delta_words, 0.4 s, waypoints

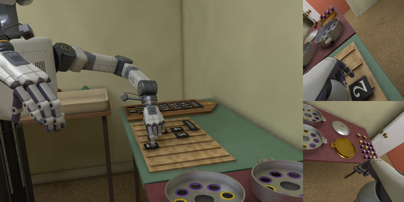R -233 165 542, 0 100 0, 90 0 -43, 96, tips 15 -12 123, 21 106 124, 4 106 125, -13 107 122, -28 104 102. L -24 447 1104, 0 100 0, -20 0 98, 38, tips 15 -10 125, 15 -83 125, 6 -44 74, -10 -40 66, -22 -39 60. Base. Camera 488, -1 25 97, 100 5 0

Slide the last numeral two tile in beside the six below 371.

R right 0 L down 16 near 1 tipright 1 close 7t500495500i500505500r500500500l500500500 B500500500
